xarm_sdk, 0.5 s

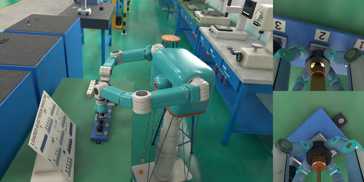R 443 -172 60, 0 1 -100, -96 26 1, 28, tips 0 -20 121, 21 0 122, 0 21 122, -21 0 122. L 513 44 62, 0 0 -100, -65 76 0, 29, tips 0 20 122, 22 0 122, 0 -22 122, -21 0 122. Base. Camera 706 1149 936, -29 -81 -51, -95 30 7
right.set_servo_cartesian([443.2, -171.7, 60.3, 179.7, 0.2, -105.2])
right.set_gripper_position(188)
right.move_thumb(0.0, -20.1, 121.5)
right.move_index(20.6, 0.0, 121.6)
right.move_middle(0.0, 21.2, 122.0)
right.move_ring(-20.8, 0.0, 121.9)
left.set_servo_cartesian([512.5, 44.1, 61.7, -179.9, 0.1, -139.2])
left.set_gripper_position(196)
left.move_thumb(0.0, 20.1, 121.9)
left.move_index(21.9, 0.0, 122.0)
left.move_middle(0.0, -22.4, 122.4)
left.move_ring(-20.7, 0.0, 122.0)
base.move(0.0, 0.0, 0.0)

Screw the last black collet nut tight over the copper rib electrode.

right.set_servo_cartesian([443.3, -170.9, 66.6, 179.6, 0.2, -105.1])
right.set_gripper_position(252)
right.move_thumb(0.0, -25.5, 122.1)
right.move_index(25.7, 0.0, 122.9)
right.move_middle(0.0, 26.4, 122.8)
right.move_ring(-26.0, 0.0, 122.6)
left.set_servo_cartesian([512.0, 44.3, 61.5, -180.0, 0.0, -128.7])
left.set_gripper_position(261)
left.move_thumb(0.0, 25.8, 122.2)
left.move_index(27.9, 0.0, 122.5)
left.move_middle(0.0, -27.6, 123.0)
left.move_ring(-26.6, 0.0, 122.4)
